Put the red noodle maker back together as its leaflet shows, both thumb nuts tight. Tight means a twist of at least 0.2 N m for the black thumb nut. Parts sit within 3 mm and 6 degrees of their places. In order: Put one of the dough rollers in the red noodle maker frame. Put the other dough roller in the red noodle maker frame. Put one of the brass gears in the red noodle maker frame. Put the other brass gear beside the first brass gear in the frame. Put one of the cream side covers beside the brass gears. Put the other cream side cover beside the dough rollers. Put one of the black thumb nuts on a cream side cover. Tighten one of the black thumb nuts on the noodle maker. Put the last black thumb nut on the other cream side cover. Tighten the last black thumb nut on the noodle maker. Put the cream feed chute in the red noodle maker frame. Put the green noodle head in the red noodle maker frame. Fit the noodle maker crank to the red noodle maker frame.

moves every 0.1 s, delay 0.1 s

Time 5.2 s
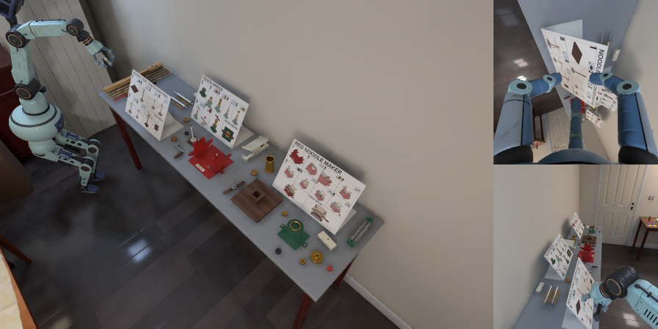C549 R287755685545589501588455513050t500467646i528517647m472516647e171710683

B520474522
B521472524
B522471525
B524469527
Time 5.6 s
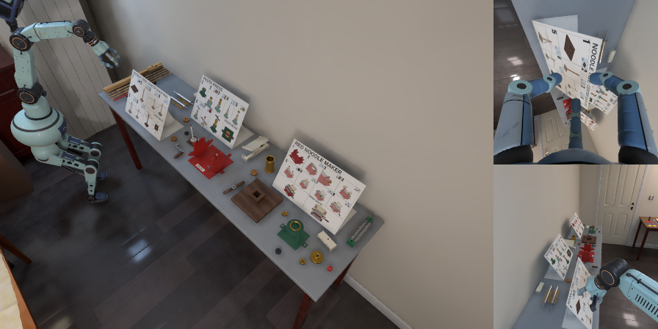C549 R298755683545589504587455520050t500467646i528517647m472516647e184710672

B525467529
B526465530
B527464530
B528464531
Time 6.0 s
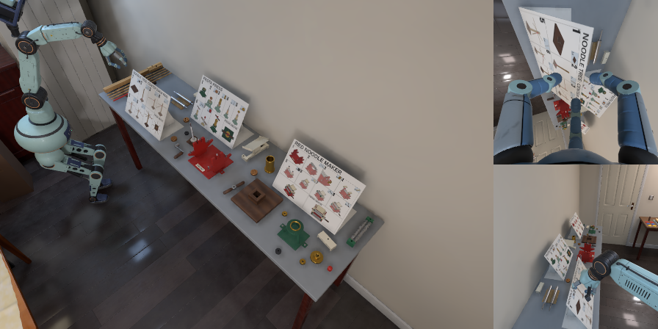C549 R308755683545589508585455527050t500467646i528517647m472516647e193710664

B528464531
B529463532
B529462532
B530461534
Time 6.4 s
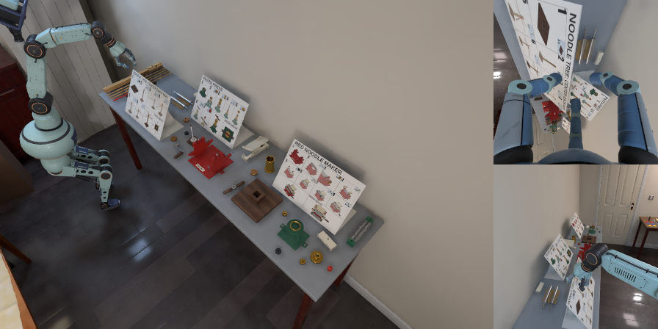C549 R321755684544589512582455535050t500467646i528517647m472516647e209710654

B530462534
B530462533
B530461533
B529462532
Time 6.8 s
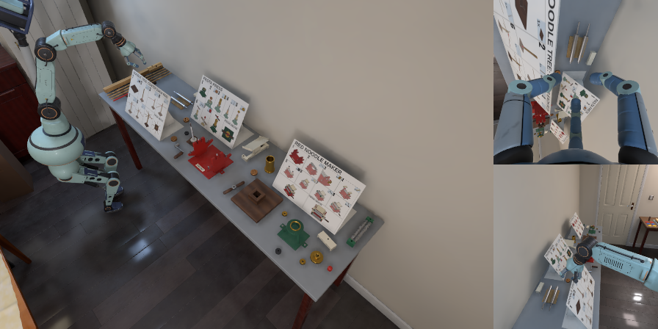C549 R335755686542589517578455543050t500467646i528517647m472517647e226710645

B529462533
B528464532
B528464532
B527464530
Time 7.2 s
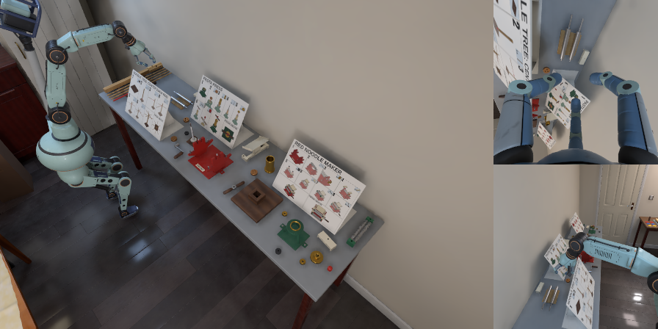C549 R349755691540589521573455552050t500467646i528517647m472517647e248710636

B526465529
B525467528
B524469527
B522471525
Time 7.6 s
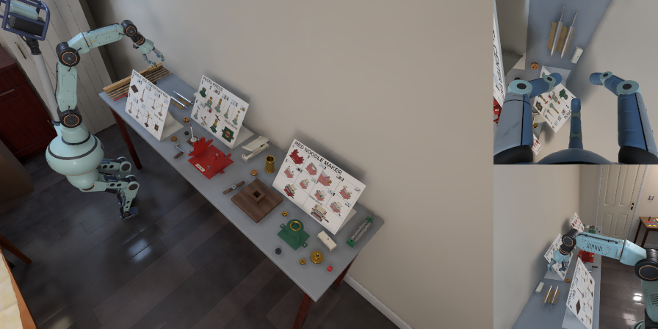C549 R359755694538589524569455557050t500467646i528517647m472517647e261710633

B521473524
B519474522
B518476521
B517478519
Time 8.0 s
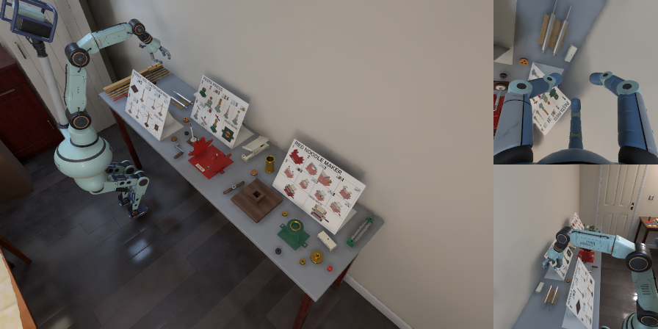C549 R368755698536589527564455562050t500467646i528517647m472517647e274710630

B515480517
B513483515
B511485513
B509487511
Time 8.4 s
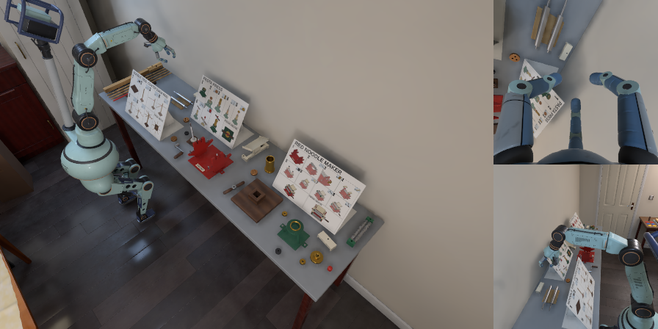C549 R374755702535589529561455565050t500467646i528517647m472517647e284710628

B507490508
B505493506
B503495504
hold
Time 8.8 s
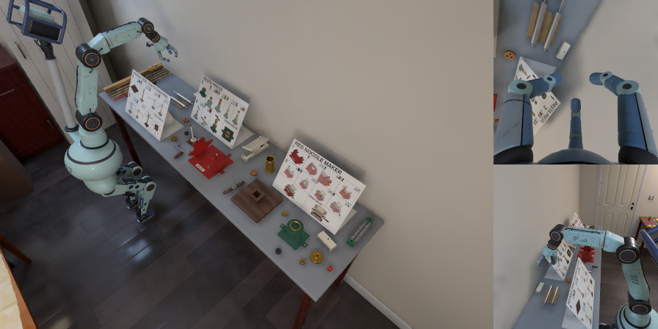C549 R377755703534589530560455567050t500467646i528517647m472517647e289710628

hold
hold
hold
hold
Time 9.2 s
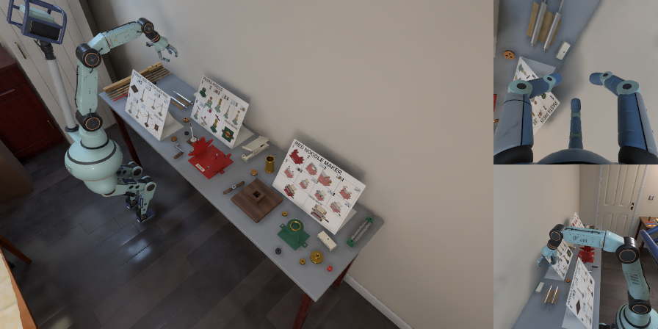C549 R376755703534589530559455567050t500467646i528517647m472517647e290710628

R501507498499500501500
R501516497498500502500
R501528495496500504500
R502538493494501506500
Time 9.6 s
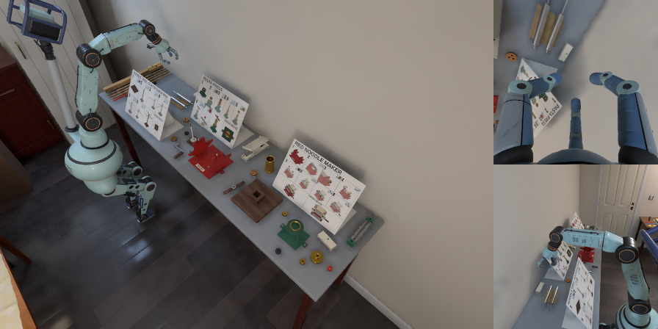C549 R377760702532590528560458568050t500467646i528517647m472517647e290711628

R503547490493501508500
R502547490494500508500
R501541491495500507500
R501531493496500505500
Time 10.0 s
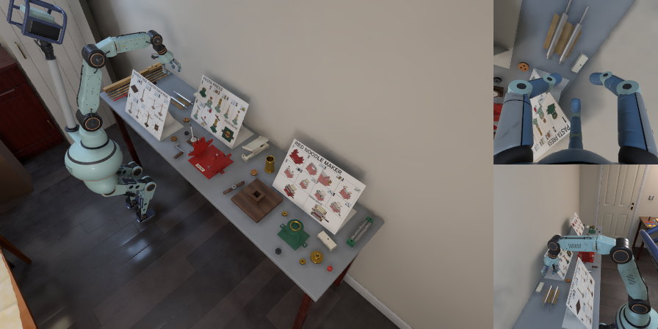C549 R377780698522596519565471571050t500467646i528517647m472517647e295713631

R500519495497500503500
R500511497
hold
hold
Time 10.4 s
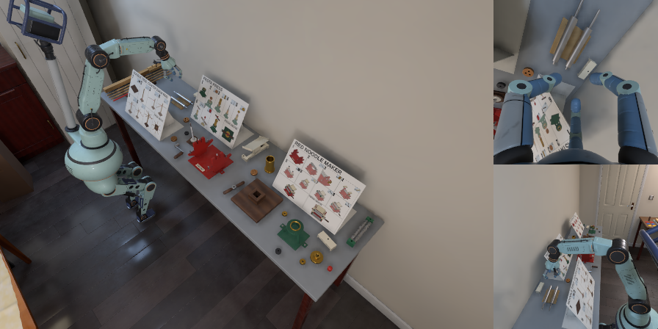C549 R377787696518597516566476571050t500467646i528517647m472517647e298715633

hold
R499506501499501501500
R499514502498501503500
R500524503497500504500
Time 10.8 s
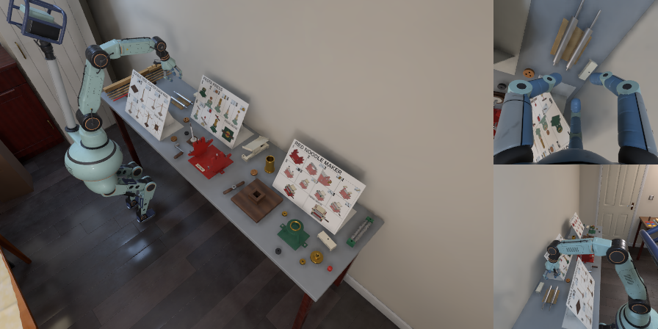C549 R377789696517597514567478571050t500467646i528517647m472517647e298715633

R500534503496500505500
R499543504495500506500
R498550505494501507500
R498548505494501506500
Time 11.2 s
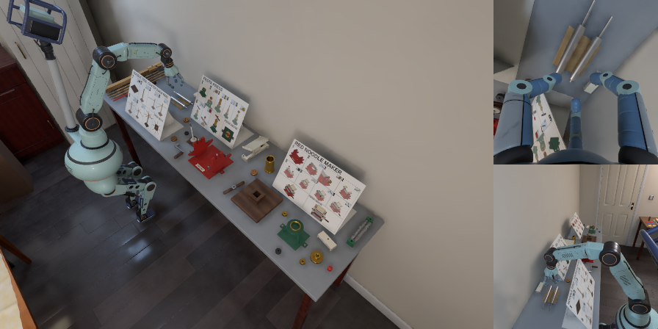C549 R376806698509599508568488572050t500467646i528517647m472517647e305720638

R498544504495500505500
R498533503497500504500
R498523502498500503500
R499515501498500502500
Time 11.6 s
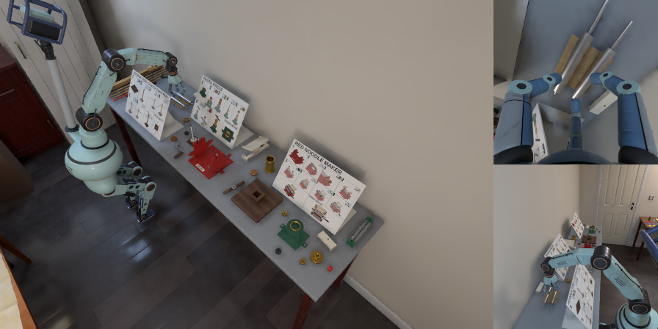C549 R375823699501600501569498572050t500467646i528517647m472517647e312728645

R499508500
R499503500
hold
hold
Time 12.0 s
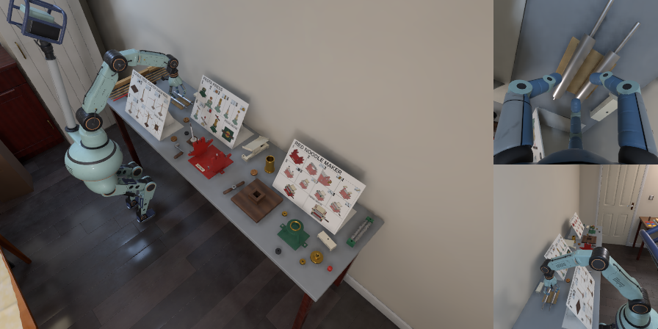C549 R375826699500600499569500572050t500467646i528517647m472517647e314730647

R501504500
R501508500
R500513500
R500517500
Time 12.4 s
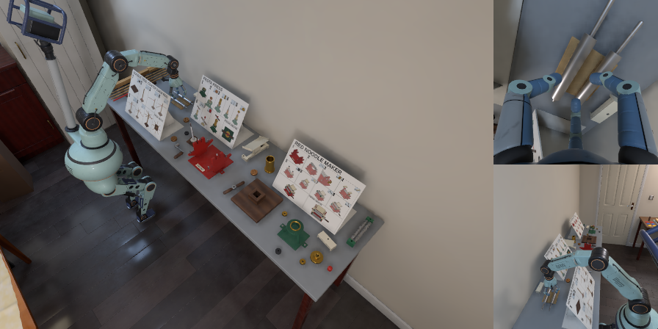C549 R375828699500600499569500572050t500467646i528517647m472517647e314731647

R500520500
R500521499
R500518499
R500513500
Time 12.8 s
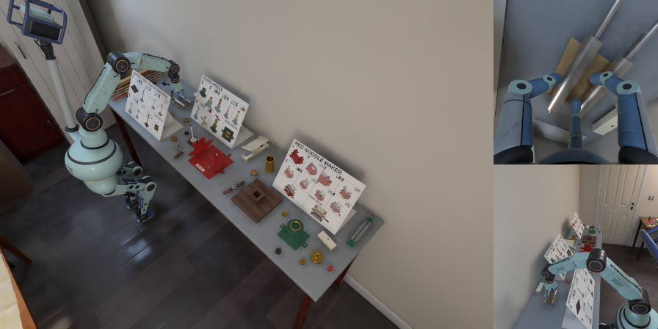C549 R375837699500600499569501572050t500467646i528517647m472517647e316734649

R500508500
R500504500
R500502500
hold
hold
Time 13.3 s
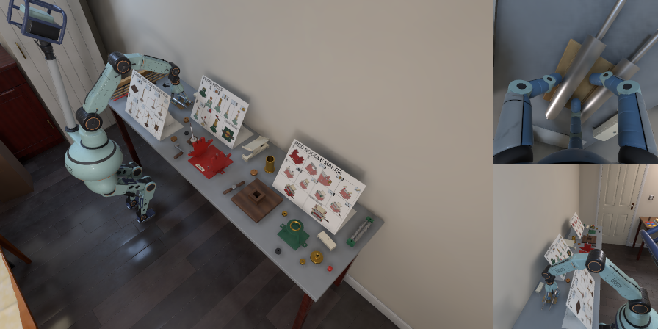C549 R375840699500600500569500572050t500467646i528516646m472516647e317735649

R501501499
R501500498t500506500i496497500m505497500
Rt500512500i490494500m510494500
Rt500512500m511494500
Rt500498500i490494500m511494500
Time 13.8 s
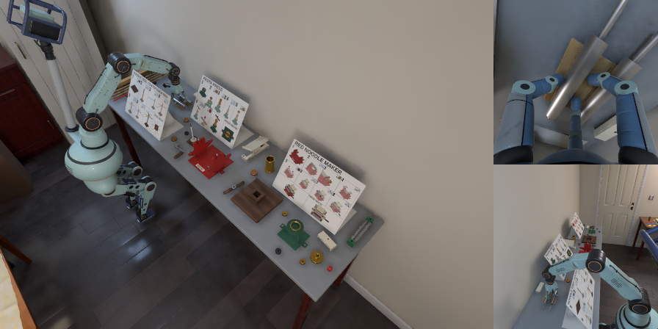C549 R375840698500600500569500572039t500472647i523513646m477513647e317735649

Rt500503499i497499500m502499500
Rt500511495i491495495m509494494
Rt500521492i483490489m518489488
Rt500526488i477487484m524486483
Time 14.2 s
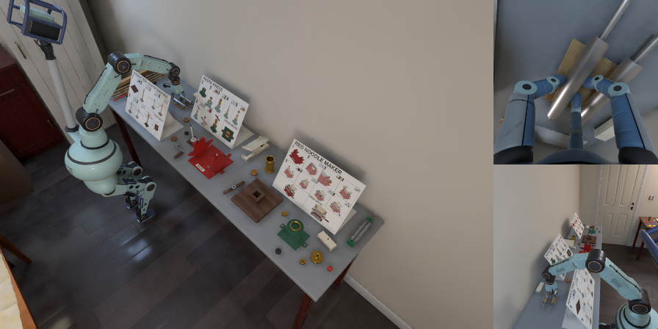C549 R375840698500600499569501572026t500473647i515510645m485510645e317735649

Ri483487487m518486487
Rt500527487i490487492m510486492
R501499501t500526488i492488494m507487494
Ri493487494m506486494
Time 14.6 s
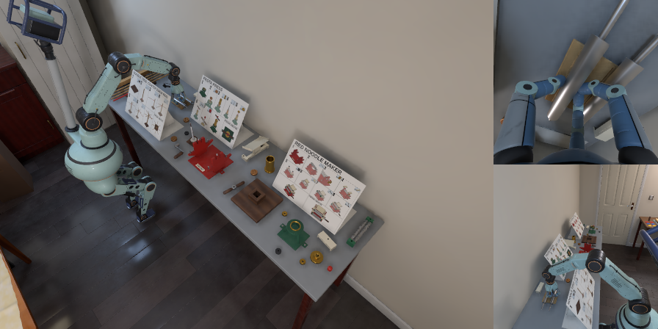C549 R375840698500600499569501572015t500474647i507509641m494509641e317735649

R501500501501500500500i493486493m506485493
hold
hold
R500496501t500526487i494485493m506484493
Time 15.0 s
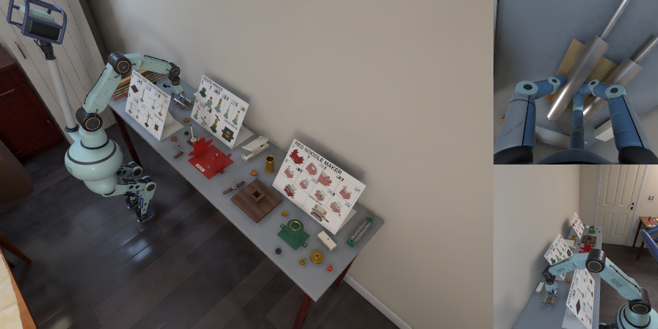C549 R375840698500600500569500572016t500474647i507508641m494509641e317735649

R501491500
R502483498501503500500t500527487i495485494m505484494
R503474495502507500500
R505463488504513499500t500527486i496485494m503484494
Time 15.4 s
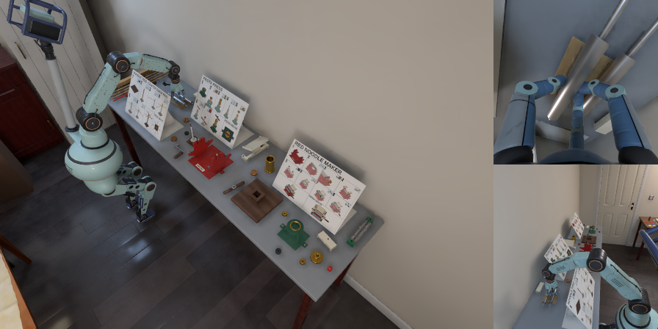C549 R376835698500600501572500570015t500474647i507508641m494508642e316733648

R508457481505519499500
R513455471506526500500
R517456463507531500500i497484495m502483495
R520460457507533500500
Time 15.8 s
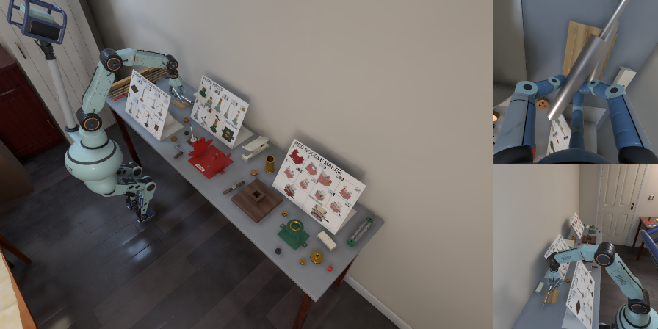C549 R381816688502600509591494542015t500474647i507508642m494508642e311725639

R521465455507533501500
R522468452507534501500t500528486i498484495m501483495
R523471451507533501500
R523474451507532501500t500528485i499484495m500482495
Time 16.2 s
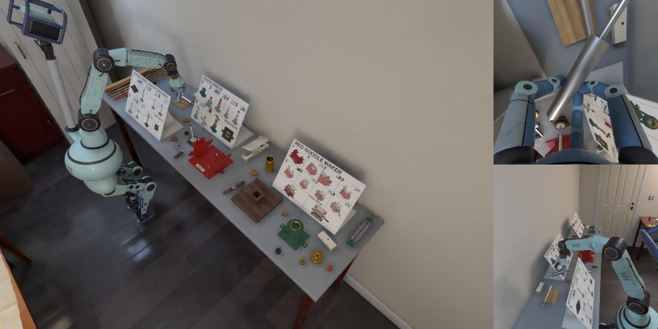C549 R391801668508598518599493491016t500474647i507508642m493508642e307717628

R524476451507532502500
R524478449507533502500i500483495m499483495
R524480447507533501500
R525481446508533501500
